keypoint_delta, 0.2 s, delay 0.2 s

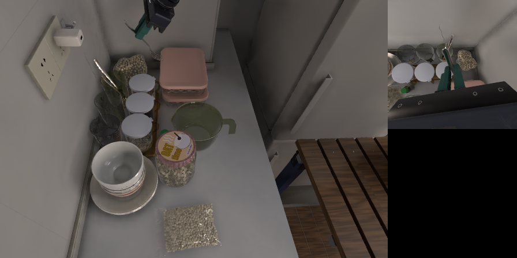R -134 369 618, -57 81 12, -18 -27 95, 8. Camera 657, 5 80 60, 100 -6 0

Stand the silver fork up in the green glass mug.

R467502490459465513473476499
